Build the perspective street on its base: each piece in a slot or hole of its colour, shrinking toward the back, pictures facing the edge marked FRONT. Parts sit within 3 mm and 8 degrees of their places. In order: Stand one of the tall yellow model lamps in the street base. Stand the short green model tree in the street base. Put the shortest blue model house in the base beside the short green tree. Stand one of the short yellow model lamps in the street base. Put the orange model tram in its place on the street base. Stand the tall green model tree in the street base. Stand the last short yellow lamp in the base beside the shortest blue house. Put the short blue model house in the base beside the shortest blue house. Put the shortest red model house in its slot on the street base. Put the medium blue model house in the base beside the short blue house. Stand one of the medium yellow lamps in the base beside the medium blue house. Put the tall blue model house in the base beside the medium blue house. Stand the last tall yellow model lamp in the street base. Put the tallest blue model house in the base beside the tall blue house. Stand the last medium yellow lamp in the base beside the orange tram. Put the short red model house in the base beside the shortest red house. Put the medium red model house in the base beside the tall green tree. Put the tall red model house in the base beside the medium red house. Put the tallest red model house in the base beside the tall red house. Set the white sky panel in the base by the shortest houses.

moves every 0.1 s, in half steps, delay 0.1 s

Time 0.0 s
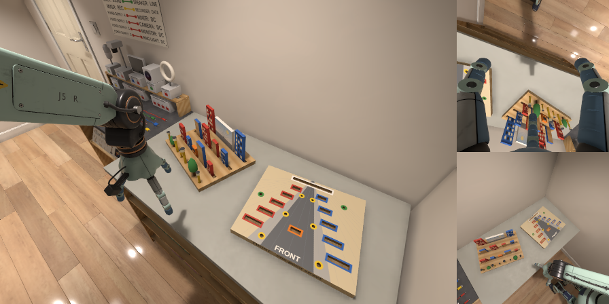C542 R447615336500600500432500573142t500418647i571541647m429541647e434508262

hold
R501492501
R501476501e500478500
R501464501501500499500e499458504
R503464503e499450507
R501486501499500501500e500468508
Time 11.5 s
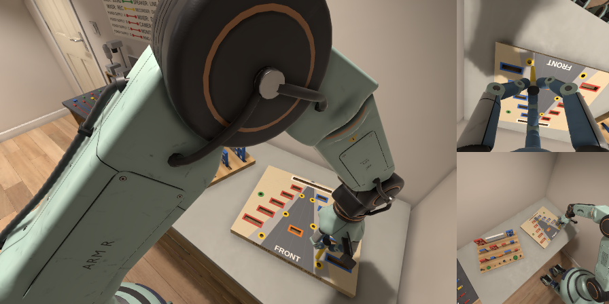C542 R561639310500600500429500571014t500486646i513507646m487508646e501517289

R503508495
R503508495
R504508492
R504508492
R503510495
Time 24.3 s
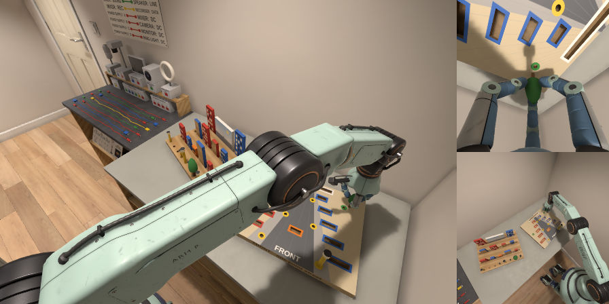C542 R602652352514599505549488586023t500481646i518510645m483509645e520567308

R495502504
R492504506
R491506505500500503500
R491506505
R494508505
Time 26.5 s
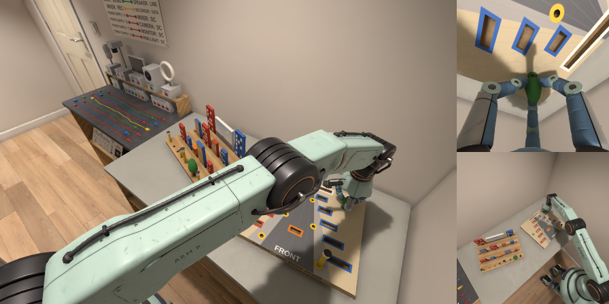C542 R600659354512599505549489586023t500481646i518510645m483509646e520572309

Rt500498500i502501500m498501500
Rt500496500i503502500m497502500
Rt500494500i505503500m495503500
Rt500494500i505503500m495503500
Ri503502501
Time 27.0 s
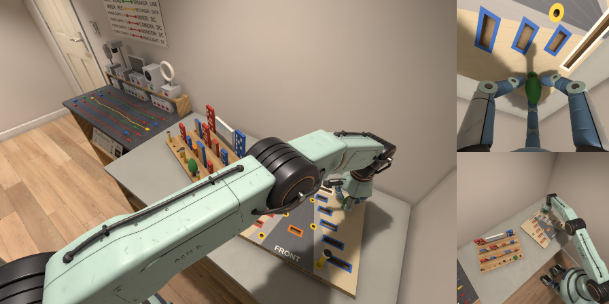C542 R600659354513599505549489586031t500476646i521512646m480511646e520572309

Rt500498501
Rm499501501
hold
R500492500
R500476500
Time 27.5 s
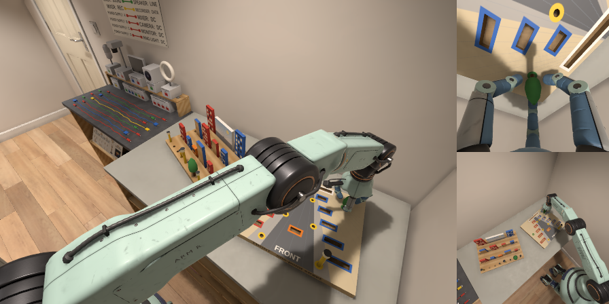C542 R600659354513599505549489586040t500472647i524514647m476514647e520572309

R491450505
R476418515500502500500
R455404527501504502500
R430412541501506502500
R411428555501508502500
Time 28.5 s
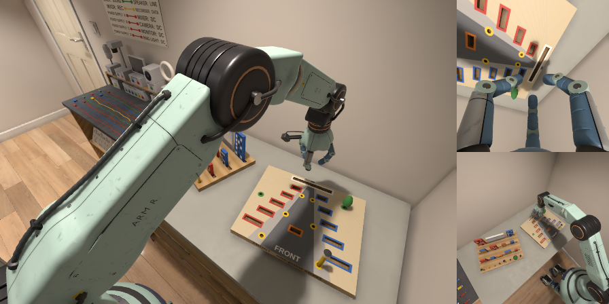C542 R565628375514599507559486580040t500472647i524514647m476514647e499534316

R388494568501510502500
R389498567503508503500
R388500568504508502500
R389504567503510500500
R388506565503510500500
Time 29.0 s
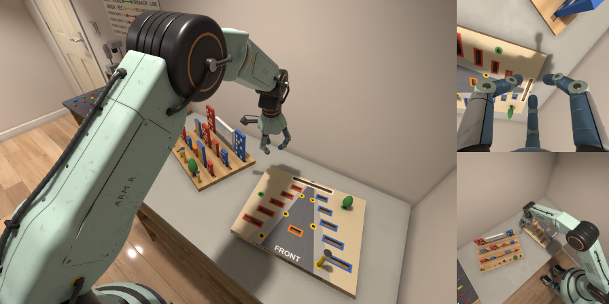C542 R537627392513599508565485574040t500472647i524514647m476514647e484527323

R388508568503510500500
R389508567503510500500
R389510567503510500500
R389512567504510502500
R391512566503508500500
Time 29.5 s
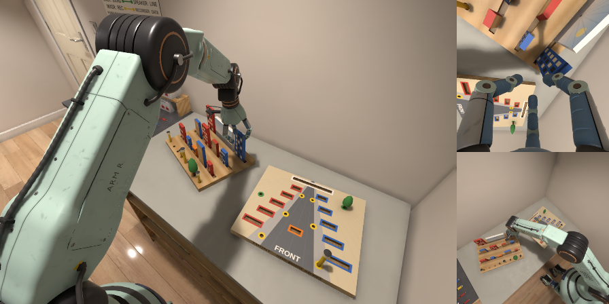C542 R503629413515599509573483566040t500472647i524514647m476514647e470529332

R387514567503510500500
R389514567503510500500
R389516567503510500500
R391520566503508500500
R391524566503508500500
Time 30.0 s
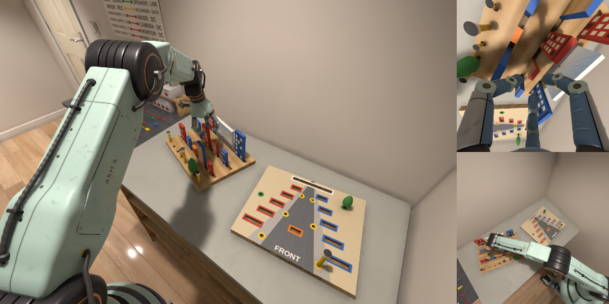C542 R473633431516598509579482559040t500472647i524514647m476514647e455539343

R398530562503508500500
R418534551503508500500
R447534533503506500500
R474526516
R491514505
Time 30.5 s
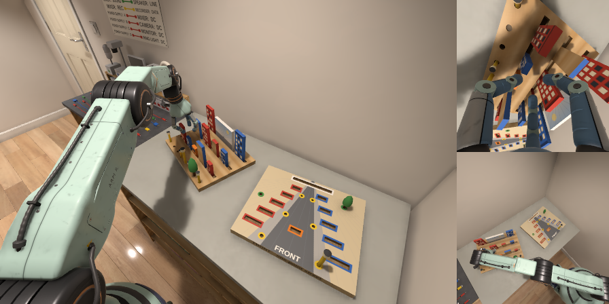C542 R451641444516598509583481553040t500472647i524514647m476514647e442561353

R500506503
hold
hold
hold
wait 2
R500524500
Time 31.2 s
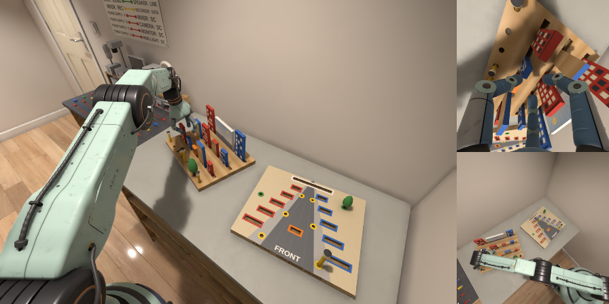C542 R451643444516598510582481553040t500472647i524514647m476514647e442563353

R500548500501500502500
R500560500
R500552500
R500538500
R501518502
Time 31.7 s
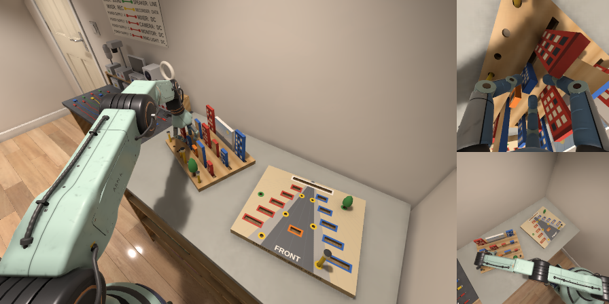C542 R451654444515598510583481553040t500472647i524514647m476514647e442569354

hold
R500502500
hold
hold
Rt500505500i496498501m504498501
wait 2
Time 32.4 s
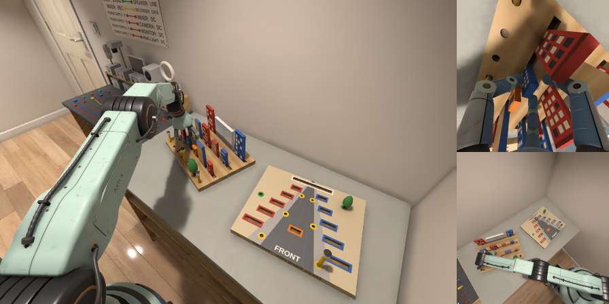C542 R451657444515598511583481553038t500473647i524513647m476514647e442570354

Ri496498501m504498501
Ri496498501m504498501
Ri496498500m504498500
Ri495497499m506497499
Ri494497499m506496499
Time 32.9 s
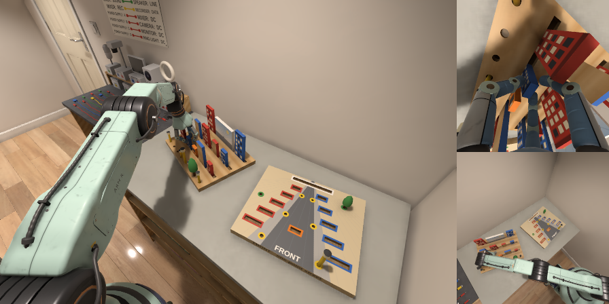C542 R451657444515598511583481553027t500477647i518510648m482511649e442570354

Ri495497499m506496499
Ri495497499m504497499
Ri497498499
hold
hold
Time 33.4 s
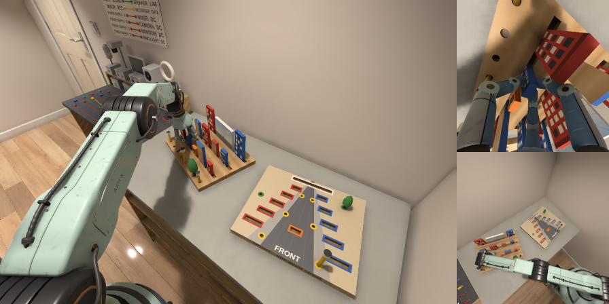C542 R451657444515598511583481553016t500477647i511506647m489506647e442570354

Rt500502499i498499499m503499498
Rt500507497i492495495m509495495
Rt500512496i487492492m514492492
Rt500514494i485491490m515490490
R500496500m513491491
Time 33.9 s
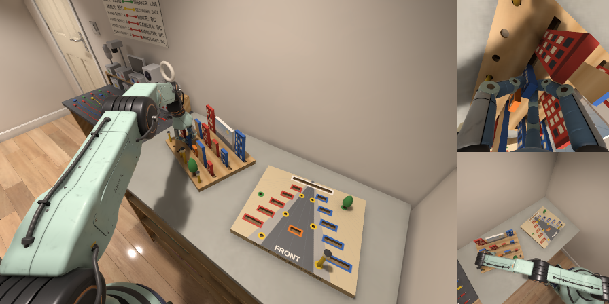C542 R451657444515598511583481553009t500479646i507505645m494505645e442570354

R500480500
R502460499
R514432491500498500500
R532408482500496500500i488492492
R557410466498494501500
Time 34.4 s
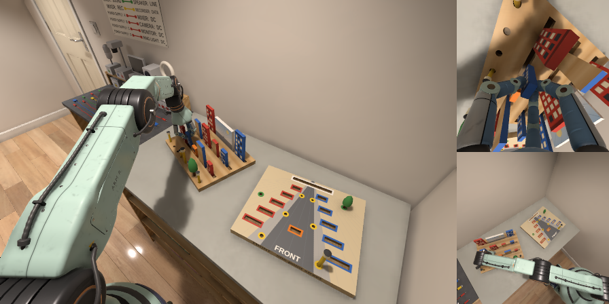C542 R452648444515598511582481554008t500479646i506504644m495504645e443563353

R583424453497492503500
R601444443497490503500
R607462438497490503500
R610474436497490503500
R610482436497490503500
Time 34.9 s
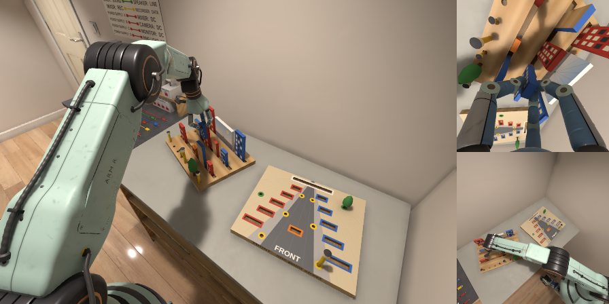C542 R474630431513599511578483560008t500479646i506504644m495504645e455539343

R612490435497488503500
R612496435497488503500
R615502435496490501500
R612504437496490501500
R612508435497490503500
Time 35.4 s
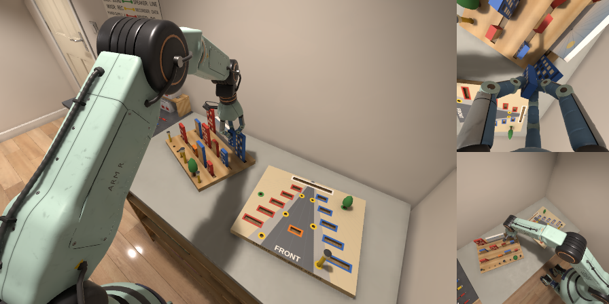C542 R505627413509599510571486569007t500479646i506504644m495504645e471530333

R610508436498488501500
R612510435498488501500
R612512435497490503500
R612514437496490501500
R612516437497488500500
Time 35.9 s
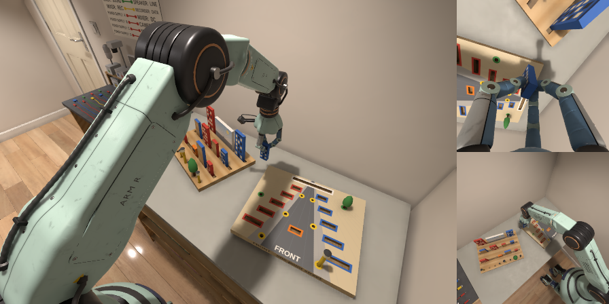C542 R533629396506599509565489576007t500479646i506504644m495504645e486531325

R612520435497488500500
R612522435497490503500
R612528437497490503500
R607534441497490500500
R598544443497490500500
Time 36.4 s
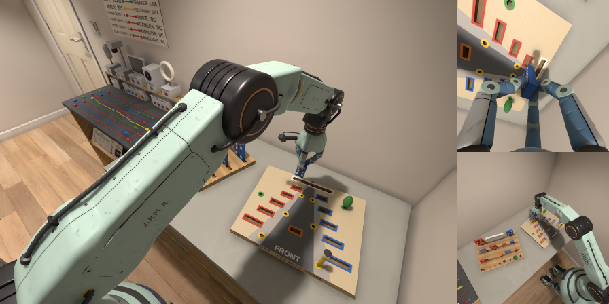C542 R567635377503600506556493583007t500479646i506504644m495504645e504544319

R586552450497492500500
R556550467499494498500
R527540486
R507524496
R502512499
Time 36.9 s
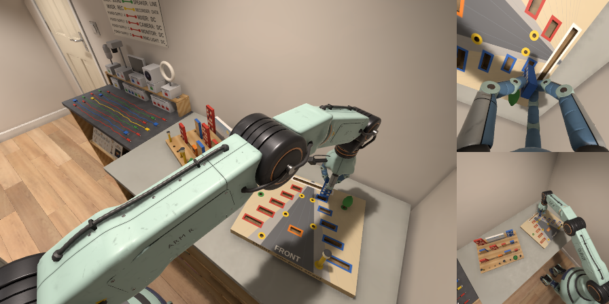C542 R586648366502600505550495587007t500479646i506504644m495504645e515564315

hold
hold
hold
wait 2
R498502501
R497506503503500500500
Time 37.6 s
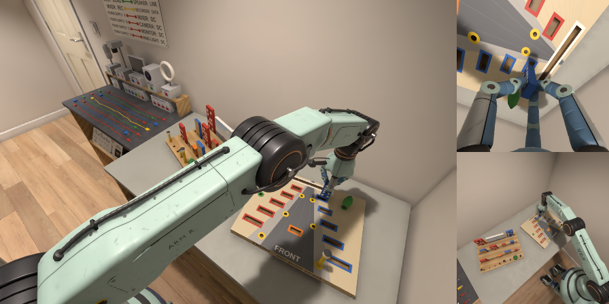C542 R586649366503600505550494586007t500479646i506504644m495504645e515564315

R497508503
R498508501503500500500
R498510501
R500510500502500499500
R500508500
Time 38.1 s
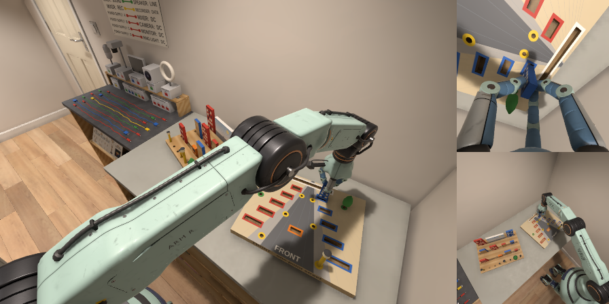C542 R586652366503600507550493586007t500479646i506504644m495504645e515564315

R500508500
R500510500
R500510500
R500510500
R500512500
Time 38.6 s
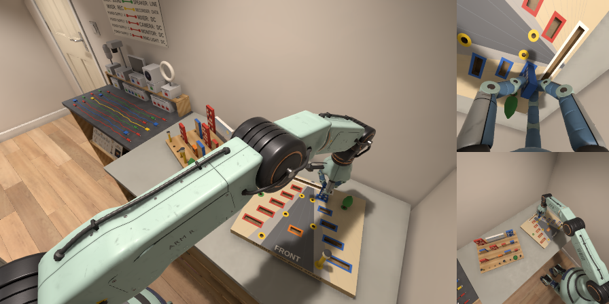C542 R586654366503600507550492586007t500479646i506504644m495504645e515565315

R500510500
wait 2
Rt500508497i492495495m508494495
Rt500502499i498499499m502499499
Rt500499500i501501500m499501500
Rt500497500i503502500m497502500
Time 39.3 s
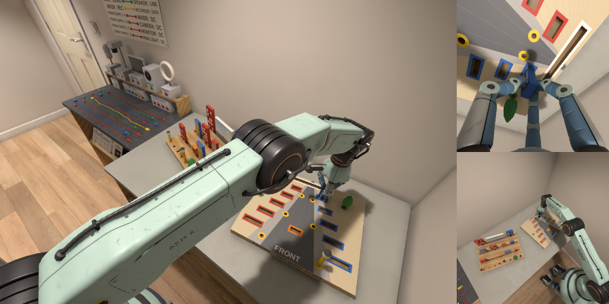C542 R586656366503600507550492586009t500478646i507505645m494505645e515566315

Rt500494500i508504500m492504500
Rt500489500i514507501m485507501
Rt500494500
Rt500501500i509505501m490505501
Ri505502501
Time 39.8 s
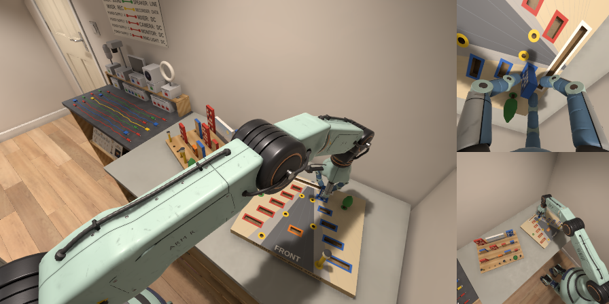C542 R586656366503600507550492586036t500469646i520512646m480512646e516566315

hold
R500494500
R498480501t500501500
R493460504
R473438511
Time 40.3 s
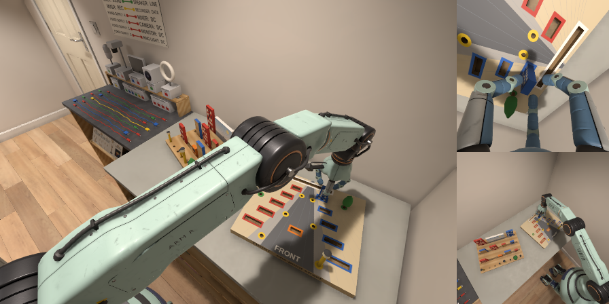C542 R585653366503600507550492586038t500473646i523513646m477514646e515565315

R450422520498502501500
R423426532498504501500
R402440541498504501500
R392456544498504501500
R387468545497504503500
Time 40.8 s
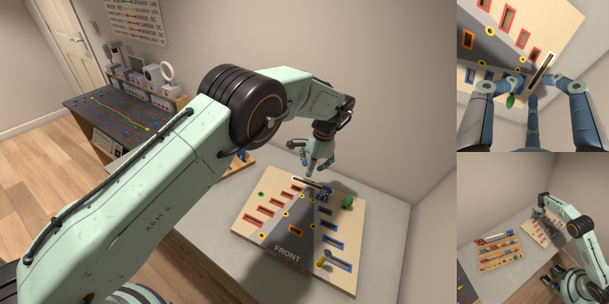C542 R566635374504600507552493585038t500473646i523513646m477514646e505543317

R387478545497504503500
R384482548498506501500
R384486548498506501500
R384490548497504503500
R387494548498504504500
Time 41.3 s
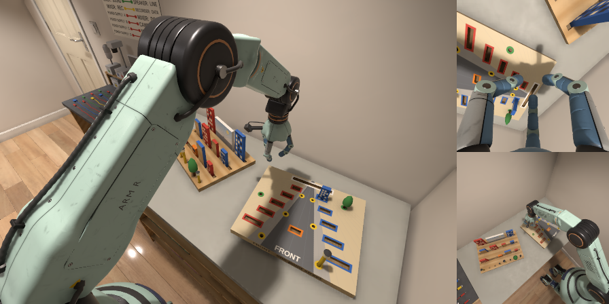C542 R535630387503600504556495583038t500473646i523513646m477514646e488529322

R384496548500504503500
R384498548498506501500
R386500547498506501500
R386502547498504501500
R384504548498504501500
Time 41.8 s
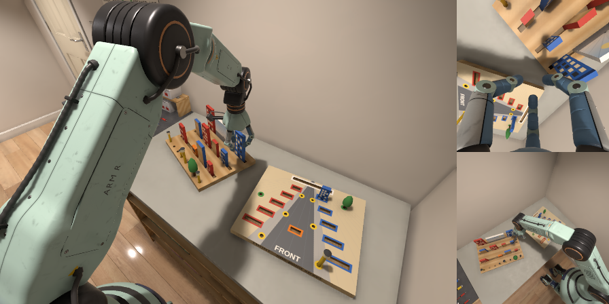C542 R503629400502600503560496580038t500473646i523513646m477514646e473525328

R384506548500504503500
R384506548500504503500
R386508549500506503500
R387512548498506501500
R384516548498504501500
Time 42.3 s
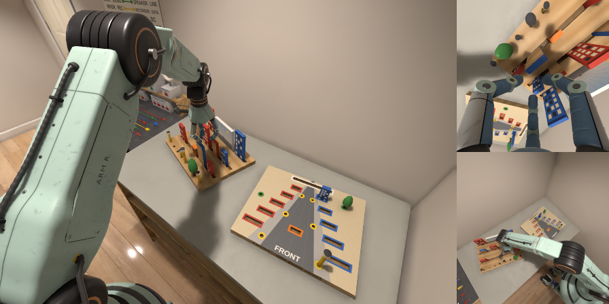C542 R471631414501600501564498577038t500473646i523513646m477514646e459528335

R389522547500504503500
R396532543500504503500
R414540537498504501500
R446540523
R475532510
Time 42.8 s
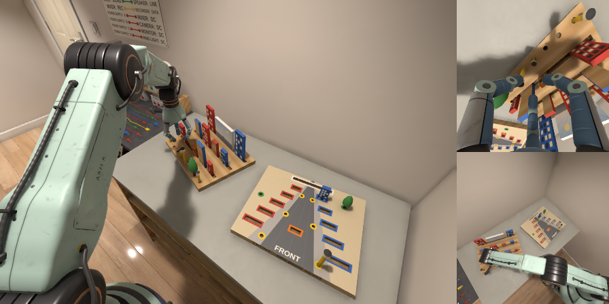C542 R443639425501600499567500574038t500473646i523513646m477514646e445540345

R493518501
R500508500
R500504500
R500502500
hold
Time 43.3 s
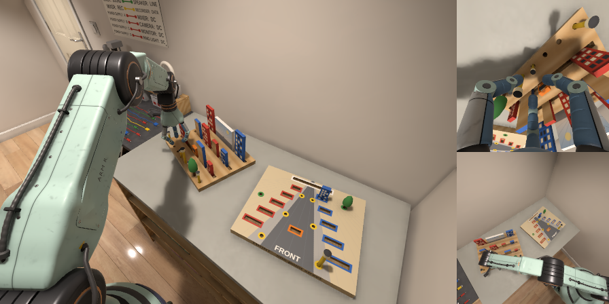C542 R442643426500600500567500574038t500473646i523513646m477514646e443544347

hold
hold
R500518500501500502500i499500500
R500536500t500504499i494497498m505497498
R500550500t500502500i498499500m502499500
R501552502t500504499i495497499m505497499
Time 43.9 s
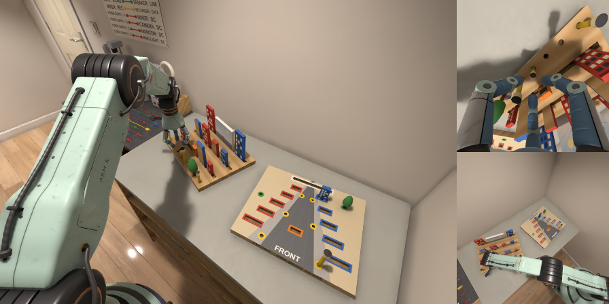C542 R442648426500600500567500574033t500475646i520512646m479513645e443546348

R502550499t500499501i501501501m498501501
R500542500t500499501i502501501m499500501
R500528500m498501501
R500514500
R500506500
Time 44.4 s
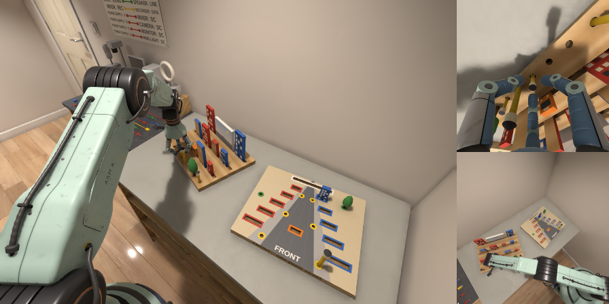C542 R442658426500600500567500574033t500475647i521512647m479512646e444552350

hold
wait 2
Rt500506500i495497500m504498500
hold
Rt500506500i495497500m504498500
Rt500506500i495497500m504497500
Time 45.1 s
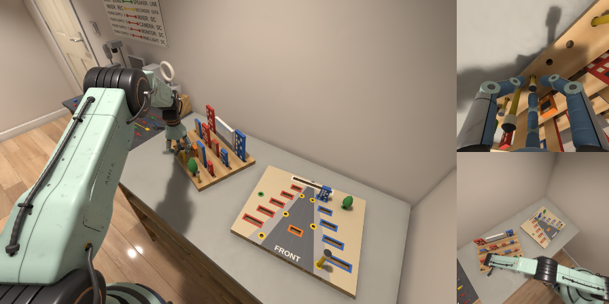C542 R442659426500600500567500574027t500479647i518510647m481511646e444553350

Rt500506500i495497500m504497500
Rt500506500i495497500m504497500
Rt500506500i495497500m504498500
Ri496498500m504498500
Rt500501499i499499499m502499500
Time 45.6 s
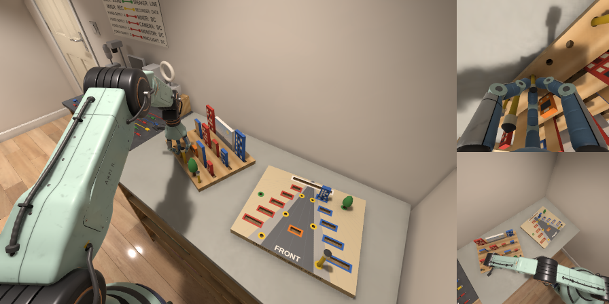C542 R442659426500600500567500574011t500488647i512507647m486508647e444553350

Rt500505497i493496496m506496497
Rt500510494i488493492m511493493
Rt500513493i484491490m515491490
R500490500i484491490m516491490
R500474500
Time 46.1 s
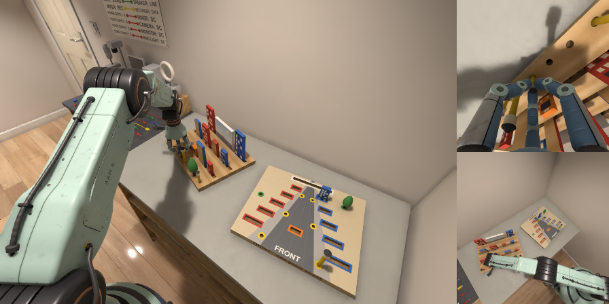C542 R442659426500600500567500574007t500490646i510505646m488507646e444553350

R502446499
R506412498
R516388492500502500500
R529384484500506500500
R548388476498508501500
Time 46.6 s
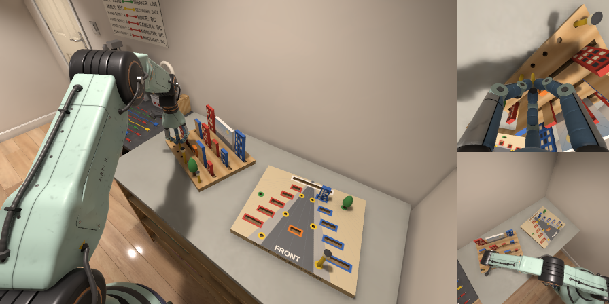C542 R443641425500600501567500574007t500490646i510505646m488506646e444542346

R569404467498508501500
R587424458500512500500
R599448450499514498500
R608470446497514500500
R612490445497514500500
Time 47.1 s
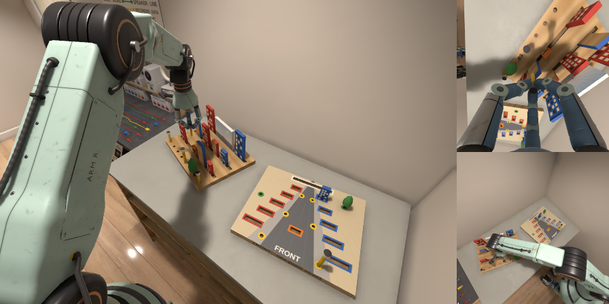C542 R460618416499600501573500568007t500490646i510505646m488506646e454524334

R612506445499516498500
R612516445499516498500
R611524443500514500500
R611532446500514500500
R606536447499516498500
